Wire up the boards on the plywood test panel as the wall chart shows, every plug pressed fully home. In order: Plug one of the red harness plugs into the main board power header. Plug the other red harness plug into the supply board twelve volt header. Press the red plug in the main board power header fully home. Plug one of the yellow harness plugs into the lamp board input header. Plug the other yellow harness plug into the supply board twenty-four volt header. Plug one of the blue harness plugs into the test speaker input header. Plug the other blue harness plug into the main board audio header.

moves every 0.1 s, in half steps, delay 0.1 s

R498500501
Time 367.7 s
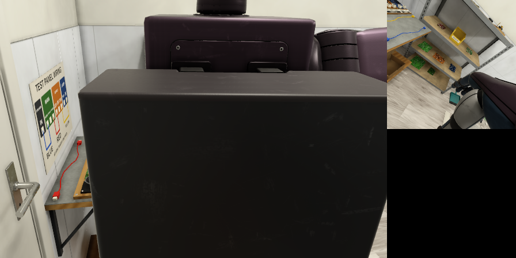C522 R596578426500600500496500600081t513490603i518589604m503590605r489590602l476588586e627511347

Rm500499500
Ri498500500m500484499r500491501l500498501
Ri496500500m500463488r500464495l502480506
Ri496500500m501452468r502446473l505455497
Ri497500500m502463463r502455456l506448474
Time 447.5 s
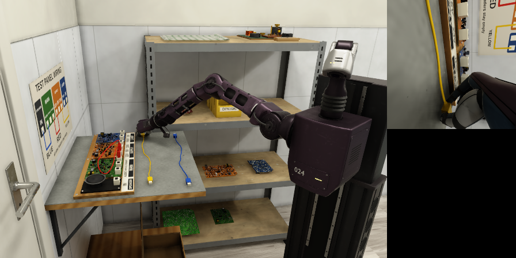C522 R442640577476573564404493472008t511522605i513549606m505536562r492534555l482532550e526569540

Rt502510497i501491496m501500498r500500497l500500498
R502500499t502511497i501491496m501500497
Rt502507498i501495498l501500498
Rt502506499i501496499m500500497r500500498l501500498
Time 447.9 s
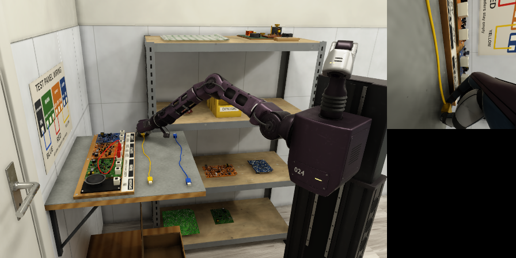C522 R442640577476573564404493472007t511523604i513548605m505537560r492534553l482532549e527569540

Rm500500497r500500498
Rr500500498
hold
hold
Rr499501499l500501499
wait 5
R502502499
hold
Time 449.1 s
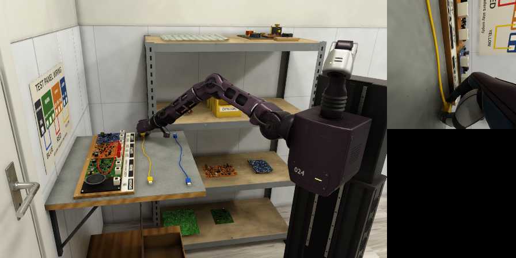C522 R442640577476573564404493472007t511523604i514549606m506537557r491535550l482533546e527569540

hold
Rt503507498i501493497m500501499r500500499l500501499
Rt503508498i501491497m500501498r500501498
R502490499t503510497i501490496l500501498
R504472498t503511497i501489496m500500498r500501498
R504458500493504505500t502510498i501490497m500500498
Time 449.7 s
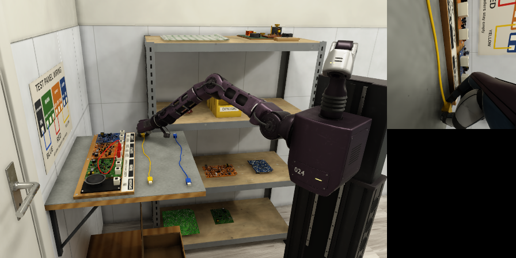C522 R442639577476573564404493472007t512523604i513548605m506538555r491535549l482534545e527569540

R509458501483514511500t501506499i501494498
R510462503472524520500t501505499i501495498m499500500
R510466504465532525500m500500502r500500501l500500501
R509468505459536527500r500499502
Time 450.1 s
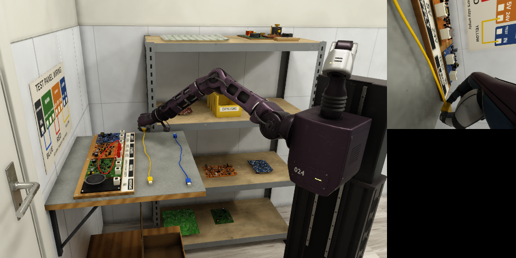C522 R443632577476578558403483482008t512523604i513548605m506538553r491536548l482535544e530564541

R511470506459536527500
R511472506460536529500
R512474504458536530500e523498514
R512476504459536527500e520498511
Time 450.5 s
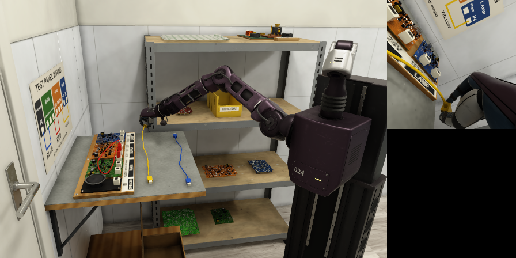C522 R445626578472587541408464514008t513523604i514548605m506538555r492535549l482535545e536562544

R512476504459536527500e523502514
R513478505459536527500e524506516
R516478507458536530500e526506515
R518482506460536529500e526508515
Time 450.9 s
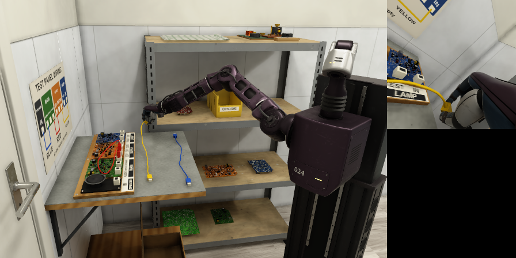C522 R447621579462590523424456548008t513523604i514548605m506538555r492535550l482535545e541562547

R517482504458536528500e524512516
R510482503459536527500e519514514
R500482500459536527500e508518510
R490486496459536527500e496522506
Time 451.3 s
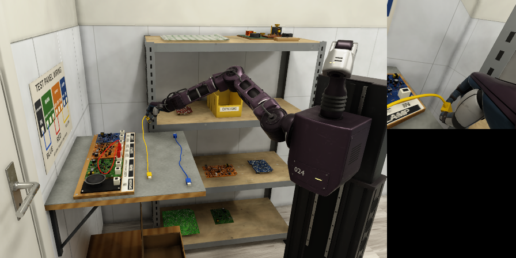C522 R450618580448585508449462577008t512523604i514548605m506538555r492535550l482535545e547564550

R480492493458536528500t500506499m500499501l501499501
R473496492458538530500t500507498
R468498491460536529500t500509498i501493498m500500499l501500500
R445498486470528523500t501510498i501492498r500501499l500501499
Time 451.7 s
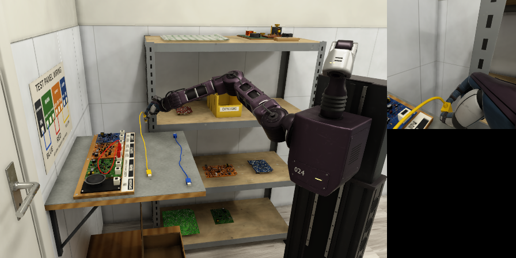C522 R446616579433574500478480596008t512523604i514548605m506537556r492535550l482534545e545569551

R407498478485514511500t501508498i501493498r500501498
R389506472495504504500t502509498i501491497m500500498l500500498
R396516473t502510497i502490496r500501498l500500499
R430526481t502511497i502489496
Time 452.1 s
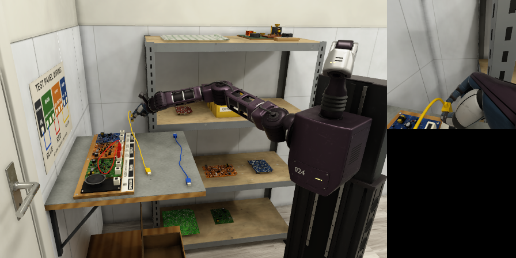C522 R429615576426567498492494599007t511523604i513549605m506537554r492536548l482535544e531579545

R466534490502500499500t502512497i502489496l500501499
R490530496m500501499
R501516497t502510498i501491497
R503504497503500501500t502506499i500495499
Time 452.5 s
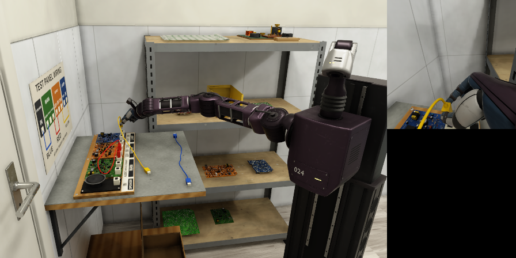C522 R419622574426567498492494599007t511523604i514548605m506537553r492536547l482535543e521588538

Rt502505499i500496499m500499502r500499501l500499501
Rr500499502l501499502
Ri501494498m500499503
hold
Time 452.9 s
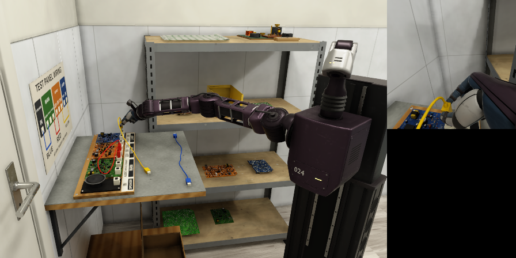C522 R420622574426567499492493599008t512523604i513549606m506537554r492535548l482535543e521588538

hold
hold
hold
R504502500493496499500
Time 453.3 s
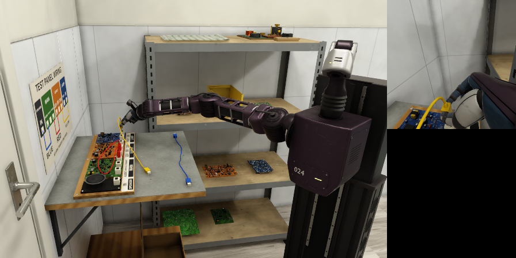C522 R420622574426567499492493599008t512523604i513548605m506537556r492535549l482534545e521588538

R505504502488492498500
hold
hold
hold
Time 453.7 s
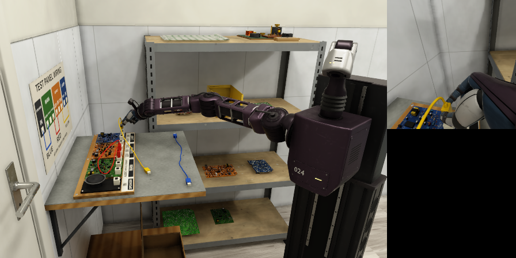C522 R420623574426567493488498599008t512523604i513548605m506537556r492535549l482534545e521587538

R504500498498500501500
R502500499497500499500
R502502499
R501506497
R503508497
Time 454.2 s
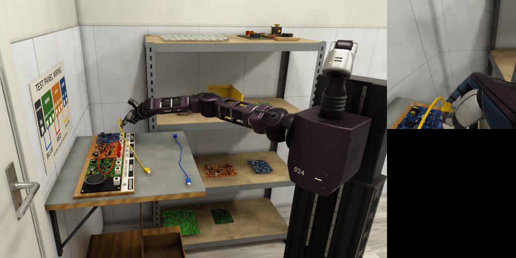C522 R420624574427567492488499599008t512523604i513548605m506537556r492535549l482534545e521588538

R503506497
R503504497
R501504497
R501504497
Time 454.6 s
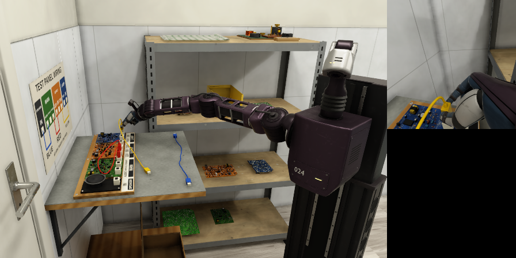C522 R420625574427567492488499599008t512523604i513548605m506537556r492535549l482534545e521588538

Rt500507498
Rt499509498i501493498
Rt499510497i501492497m500500499r500500499l500500499
Rt499511497i501491496m500501498
